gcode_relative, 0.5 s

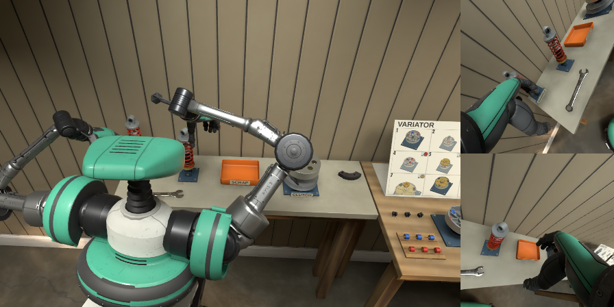R 419 -51 1125, 0 0 -100, 97 -23 0, 80, tips 14 -1 124, 21 94 126, 3 94 126, -13 95 122, -28 96 107. L 349 263 1029, 0 -1 -100, -94 34 -1, 70, tips 15 -5 125, 24 -89 125, 6 -90 125, -10 -40 66, -22 -39 59. Base. Camera -401 -356 1812, 73 18 -66, 24 -97 1

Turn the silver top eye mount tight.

T1 G91 G1 X-2.3 Y-1.6 Z0.6 A0.2 B0.1 C0.3 S80.3
T2 G91 G1 X0.0 Y0.0 Z0.0 A0.0 B0.0 C0.0 S70.2
